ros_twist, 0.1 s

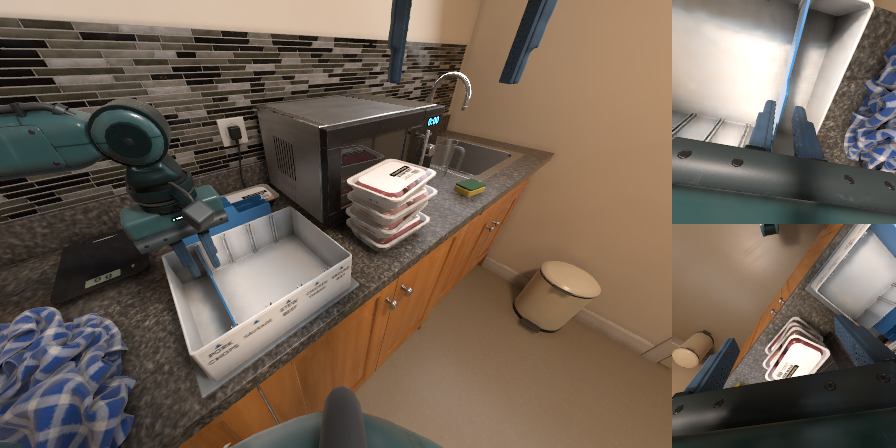R 401 -114 1314, 0 0 -100, 0 100 0, 110. L 370 227 1050, 1 -1 -100, -66 75 -1, 21. Base. Head 1 37. Camera 116 2 1324, 80 2 -60, 2 -100 0

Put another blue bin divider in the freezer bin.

right_twist: {linear: {x: 0.000, y: 0.000, z: 0.000}, angular: {x: 0.00, y: 0.00, z: 0.00}}
right_gripper: {position: 0.110}
left_twist: {linear: {x: 0.051, y: 0.011, z: 0.093}, angular: {x: -0.03, y: 0.02, z: 0.50}}
left_gripper: {position: 0.021}
cmd_vel: {linear: {x: 0.000, y: 0.000}, angular: {z: 0.00}}
head: {pan: 0.00, tilt: 0.00}
